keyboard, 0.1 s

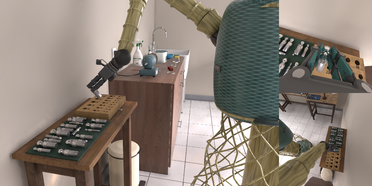R -251 349 1188, -71 70 9, 19 7 98, 27. Camera 510, 0 31 95, 100 0 0

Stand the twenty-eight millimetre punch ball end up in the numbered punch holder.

> d1 r4 w22 i1 e1 j4 x27
